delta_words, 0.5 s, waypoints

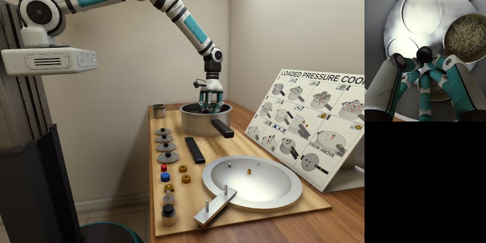R 123 247 927, -7 97 -24, 28 25 93, 18, tips 0 -17 146, 17 -4 147, 9 13 146, -10 14 146, -18 -4 147. Base. Camera 328, -1 30 96, 100 4 0

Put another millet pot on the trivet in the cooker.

R left 4 up 65 away 5 tipaway 7 tipright 2 open 2t500498500i501498500m502502500r499501500l500498500
